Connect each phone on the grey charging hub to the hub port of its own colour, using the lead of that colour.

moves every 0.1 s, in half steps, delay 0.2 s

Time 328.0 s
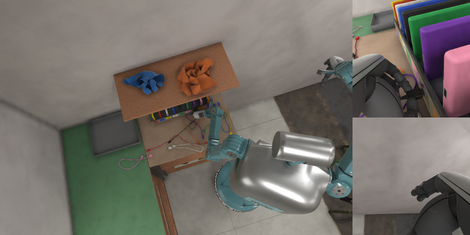C571 R650751382500600500538500592096t515488623i521606624m504606625e681741312 L501910397481586547593501537002t516464605i518438607m507456563e527866312

L495498518
L493498519
L493498519
L495496518
L495496518
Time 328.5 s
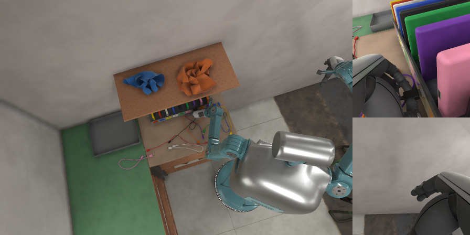C571 R650751381500600500538500592096t515488623i521606624m504606625e681741312 L500910399481586547593501537002t516464605i518438607m507456563e527865313

hold
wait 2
L497498509t503496499i501504499
L497498507t500500499i500501500
L499498506t500501500i500499500
L499500503t500501500
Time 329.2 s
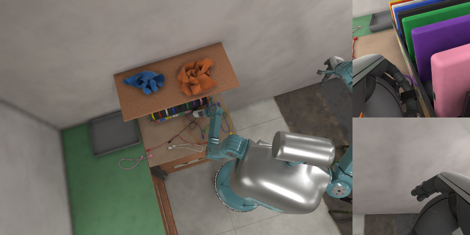C571 R650751381500600500538500592096t515488623i521606624m504606625e681741312 L500910399481586547593501537002t516464605i518438607m507456563e527865314

L501500494499502498500
L504500485497504499500
L507502478497504499500
L508502476497506499500
L506500477496506498500e486498476
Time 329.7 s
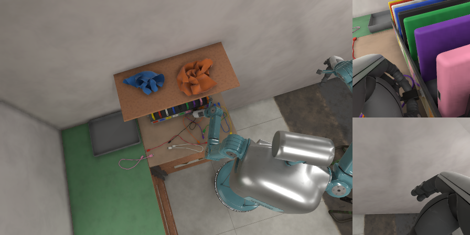C571 R650751382500600500538500592096t515488623i521606624m504606625e681741312 L501910397482587547594501535004t515465605i518437607m507456563e526865311

L505502479t502500501m500501511
L502502489499502498500t502497499i500503499m500501509
L501500497t503494498i501506498m500500505
L499498503t501497501i500503501m499499504
L498500504i500503502
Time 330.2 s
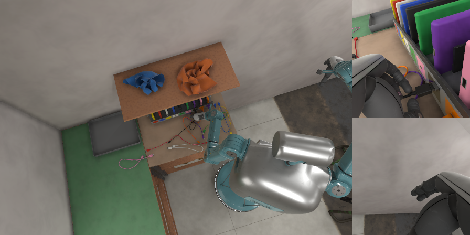C571 R650751382500600500538500592096t515488623i521606624m504606625e681741312 L502910393485588546595500532001t517464605i518439606m507457571e524865307

L498500504i500500502
L499500503t500500501i500498501m500500501
Lt500499500
L499500503t500497500
Li500500499
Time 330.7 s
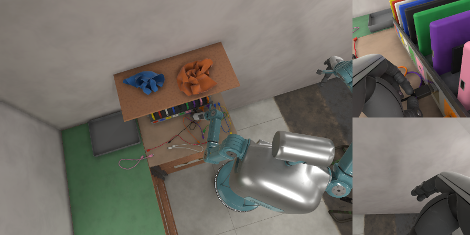C571 R650751382500600500538500592096t515488623i521606624m504606625e681741312 L502910394485588546595500532000t517462606i518440608m506456574e524865308

Lt501497500
Lt501502500i500501499
Lt502498498i501505498m500500499
L499500503t502495496i501508496m500500497
L498500508t502492496i501509496
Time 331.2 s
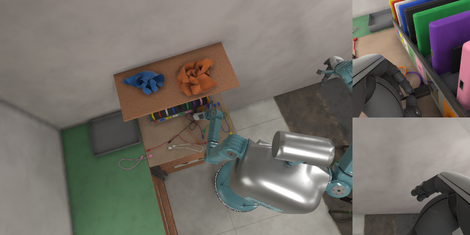C571 R650751382500600500538500592096t515488623i521606624m504606625e681741312 L502910394485588546595500532000t517459606i518440607m506456574e524865308

L498498511m500500497
L497496514t502493496m500500497
L497496517500498500500t502493496m500500497
L496496519m500500497
L496496522503496501500t503493496m500500497
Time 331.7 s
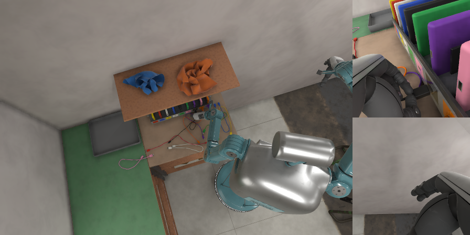C571 R650751381500600500538500592096t515488623i521606624m504606625e681741312 L502910394485588545595500532000t516458605i519442606m506456570e525865308

L495494525503496501500
L496494527m500500497
L495496525501498502500
L493496526m500500497
hold
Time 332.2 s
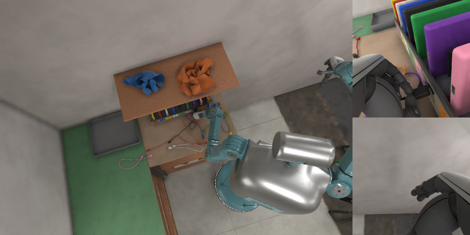C571 R650751381500600500538500592096t515488623i521606624m504606625e681741312 L502910395483588544593500536000t516458604i519442606m506456565e526866311

L492496524
Lm500499499
hold
hold
L493498519502506499500
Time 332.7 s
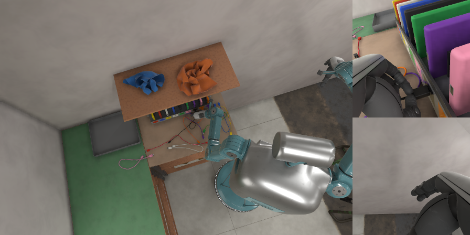C571 R651751381500600500538500592096t515488623i521606624m504606625e681741312 L502909395482588544593501536000t516458604i519442606m506455563e526866312

L495500511502512499500t502499499i501503499m500501503
L496502505t501507502i499497501m500500507
L499502498t501511502i499494502m500501510
L500496493t501512503i499492502
L503488486498502501500t501512503i499493502m500500505
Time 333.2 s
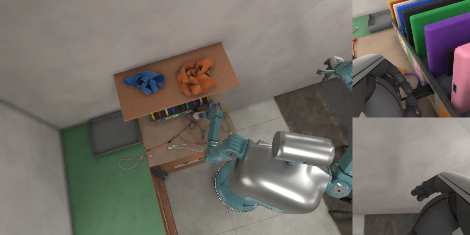C571 R650751382500600500538500592096t515488623i521606624m504606625e681741312 L502909395485587546595500532000t517462605i518440607m506456569e525865309

L508476476498506501500t501506500i500498500
L511472466499514498500t500501500e475488456
L512478456501534497500t500498499m500500501
L510484450501552497500t500497500i500503500
L503490450502564499500t500499499i500502499
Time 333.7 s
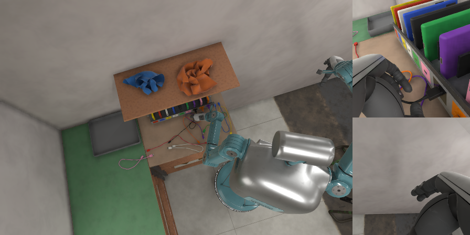C571 R650751382500600500538500592096t515488623i521606624m504606625e681741312 L503904390488588547597500524011t518472607i518435608m506456574e523864303

L497494456502568499500t500496498i500504498m500500498e409416412
L493496461499570498500t500498500i500501500m499500500
L491496465499570498500t500498499i501503499m500500499
L491496465499570496500t500500501i500500501m500500501
L492494467499568496500t500499500i500502500e418384490
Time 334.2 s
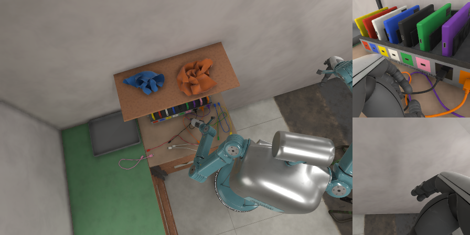C571 R650751382500600500538500592096t515488623i521606624m504606625e681741312 L504902377520588544592499460006t518468606i518438607m506456573e498841278

L493496471501558497500t500496499i500504499m500500498e435402507
L494498477499548498500t500500501i500500501m500500501e457430512
L496498479499542498500t500501501e482462502
L495498482499538498500t500502501e499484488
L494498484500532500500e507498486
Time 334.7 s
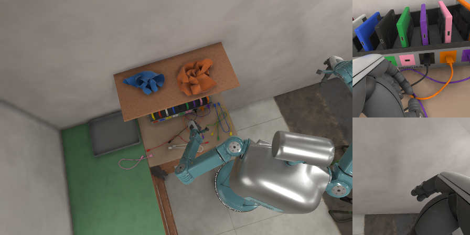C571 R650751382500600500538500592096t515488623i521606624m504606625e681741312 L503901370539587529564497423003t518466606i518440607m506457573e485821277

L495498489500528500500e507502488
L497498488500526500500e504502492
L497498488500526500500e502500496
L494498484499530498500e499496498
L496498483499536498500e505508497
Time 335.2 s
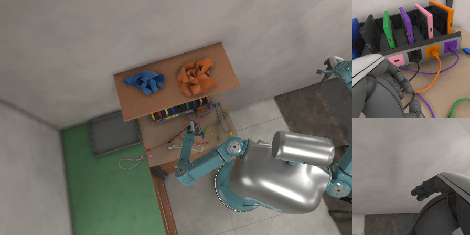C571 R650751382500600500538500592096t515488623i521606624m504606625e681741312 L502901365546587517541496409005t518468607i518439608m506457574e485819275

L496496483500542500500e516528494
L497496481500546500500e523542494
L495496474499554498500e523550506
L494496470499564498500e517550522
L493496468497570499500e500532539
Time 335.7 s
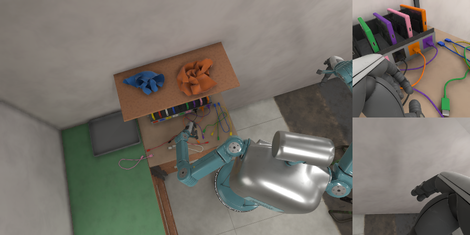C571 R650751382500600500538500592096t515488623i521606624m504606625e681741312 L501900360549587499507495400005t518468607i518439608m506457574e488824274

L494500466498572501500
L498508468498570501500
L503520469496568501500
L508526476496556501500
L509528482498540501500
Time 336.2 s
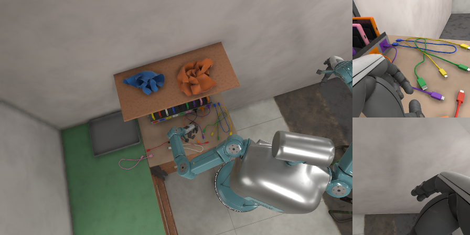C571 R650751382500600500538500592096t515488623i521606624m504606625e681741312 L499901350540587470448495415005t518468607i518439608m506457574e487831283

L508518490498520501500
L502506496
hold
hold
L500502500
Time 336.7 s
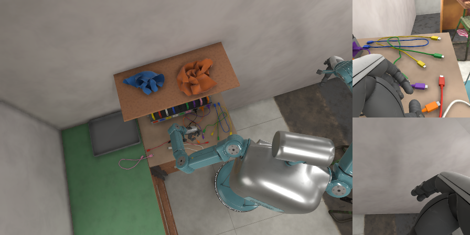C571 R650751382500600500538500592096t515488623i521606624m504606625e681741312 L501905347531586460429493430005t518468607i518439608m506457574e485832291

L504512495
L508524487
L512534482
L514538478
L514534481
L510526486
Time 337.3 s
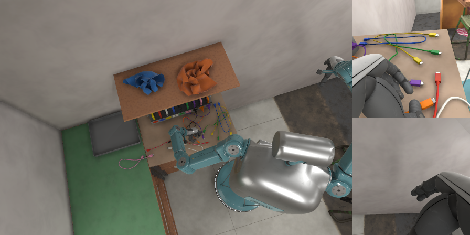C571 R650751382500600500538500592096t515488623i521606624m504606625e681741312 L502910344531586460429493430005t518468607i518439608m506457574e487834290

L506518491
L504514492t500497500i500503500
L504510495t500495500i500505500
hold
L499510496t500501500i500499501
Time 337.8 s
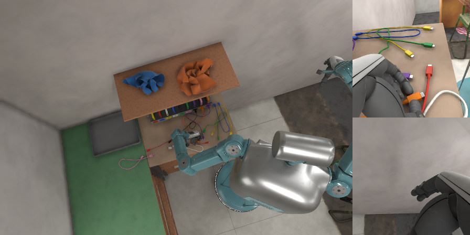C571 R650751382500600500538500592096t515488623i521606624m504606625e681741312 L505916341531586460429493430004t518468607i518439608m506457574e489837289

Lt500498498i500502499m500500499
Lt501495496i501505498m500500497
Lt501492496i501507498
Li501507498m500500497
Lm500500497
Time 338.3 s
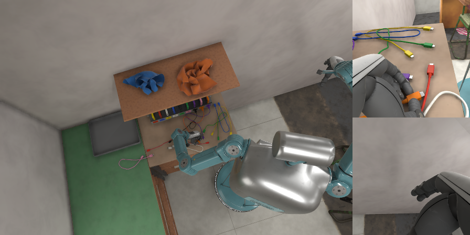C571 R650751382500600500538500592096t515488623i521606624m504606625e681741312 L505916342531586460429494430001t518465606i519442606m506456573e489837289

Lm500500497
Lt500489495i501510496m500500497
Li502510495m500500497
L497506495t500488494i502511495m500500497
L497502495m500500497
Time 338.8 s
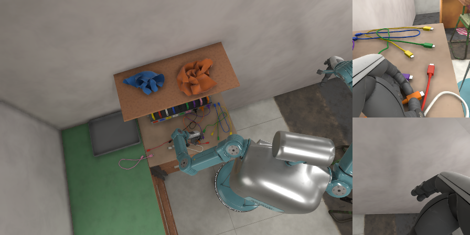C571 R651751382500600500538500592096t515488623i521606624m504606625e681741312 L505916342531586461429494430001t518465606i519442606m506456568e489837289

L493500500
L489498509t501488494m500499497
L486492519500500500500
L486484522500498500500t501490495i502510495
L500472524502486499500t500494497i501506497m500499499
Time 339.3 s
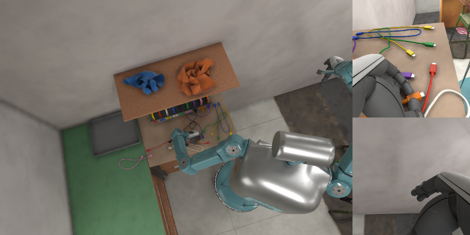C571 R650751382500600500538500592096t515488623i521606624m504606625e681741312 L504916342531586460429493430001t518465606i518442607m506456564e489837290

L521458524505470497500t500495497i501505497
L543446524507456496500e513486433
L558438526507446496500i501506497e522482418
L568432529507446496500e536494421
L573428533503450498500t500493497i501507496e552516431
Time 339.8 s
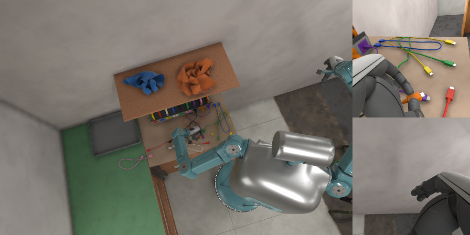C571 R650751382500600500538500592096t515488623i521606624m504606625e681741312 L509906349541587471448497415002t518465606i518442607m506455562e489835284

L563438533493452500500t501492496i502508495e549524455
L542460530479452502500t501491496i502509495e525514481
L523480528469450501500t501489495i502510494
L511492527464448497500t501488494i502511493
L506496527462446494500
